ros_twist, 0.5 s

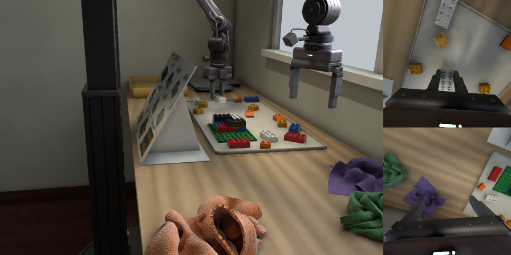R 415 -372 195, 0 0 -100, -39 92 0, 110. L 333 277 67, 0 0 -100, 95 31 0, 30. Base. Camera -33 -1217 394, 16 94 -29, 99 -17 1

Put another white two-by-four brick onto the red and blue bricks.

right_twist: {linear: {x: 0.000, y: -0.001, z: 0.000}, angular: {x: 0.00, y: 0.00, z: 0.00}}
right_gripper: {position: 0.110}
left_twist: {linear: {x: -0.045, y: -0.222, z: 0.021}, angular: {x: -0.01, y: 0.00, z: -0.28}}
left_gripper: {position: 0.000}
cmd_vel: {linear: {x: 0.000, y: 0.000}, angular: {z: 0.000}}
